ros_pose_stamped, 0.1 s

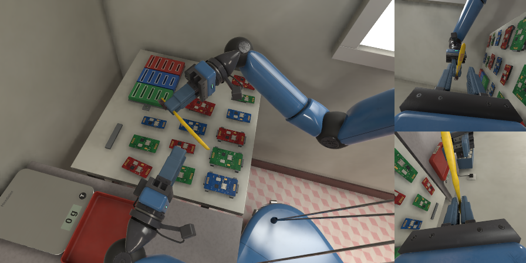R 589 -12 189, 28 93 -25, -4 27 96, 10. L 506 82 168, 15 -98 14, 8 -13 -99, 34. Base. Camera 363 282 653, 25 -48 -84, -84 -54 6
right_pose: {position: {x: 0.5893, y: -0.0118, z: 0.1887}, orientation: {x: 0.070, y: 0.788, z: 0.599, w: 0.125}}
right_gripper: {position: 0.0105}
left_pose: {position: {x: 0.5060, y: 0.0817, z: 0.1681}, orientation: {x: -0.028, y: 0.655, z: -0.751, w: 0.080}}
left_gripper: {position: 0.0345}
base: {forward: 0.0000, left: 0.0000, turn_left: 0.000}

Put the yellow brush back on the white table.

right_pose: {position: {x: 0.5894, y: -0.0118, z: 0.1848}, orientation: {x: 0.069, y: 0.788, z: 0.598, w: 0.125}}
right_gripper: {position: 0.0003}
left_pose: {position: {x: 0.5062, y: 0.0818, z: 0.1643}, orientation: {x: -0.028, y: 0.655, z: -0.751, w: 0.081}}
base: {forward: -0.0001, left: 0.0000, turn_left: 0.000}
